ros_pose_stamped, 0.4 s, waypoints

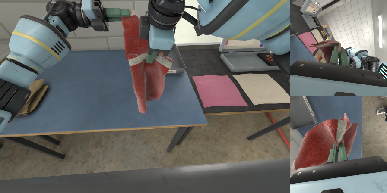R 494 -41 1119, 30 15 -94, -95 4 -30, 7. L 648 28 1185, -1 -100 0, -58 1 81, 5. Base. Head -4 52. Camera 180 -5 1326, 62 -4 -79, -7 -100 0
right_pose: {position: {x: 0.4936, y: -0.0414, z: 1.1189}, orientation: {x: -0.692, y: 0.701, z: -0.053, w: 0.165}}
right_gripper: {position: 0.0073}
left_pose: {position: {x: 0.6480, y: 0.0278, z: 1.1849}, orientation: {x: 0.670, y: -0.221, z: 0.213, w: 0.676}}
left_gripper: {position: 0.0051}
base: {forward: 0.0000, left: 0.0000, turn_left: 0.000}
head: {pan: -0.067, tilt: 0.905}

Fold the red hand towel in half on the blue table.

right_pose: {position: {x: 0.4934, y: -0.0414, z: 1.1192}, orientation: {x: -0.691, y: 0.702, z: -0.054, w: 0.166}}
right_gripper: {position: 0.0042}
left_pose: {position: {x: 0.6413, y: 0.0267, z: 1.2165}, orientation: {x: 0.636, y: -0.302, z: 0.295, w: 0.645}}
left_gripper: {position: 0.0000}
base: {forward: -0.0002, left: 0.0000, turn_left: 0.000}
head: {pan: -0.069, tilt: 0.902}
